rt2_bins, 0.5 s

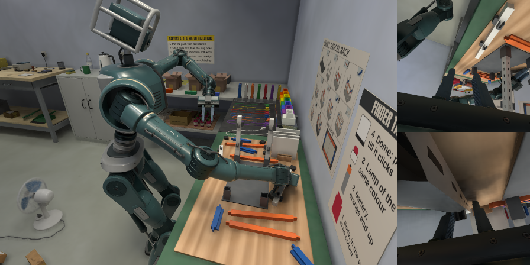R 665 -192 26, 49 66 -57, -80 60 0, 33. L 354 99 194, -14 -69 -71, 98 -19 0, 33. Base. Camera 242 -948 645, 6 89 -45, 100 -8 -3

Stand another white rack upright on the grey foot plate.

0 128 128 130 128 128 128 255 128 128 128 128 128 128 179 128 128 128
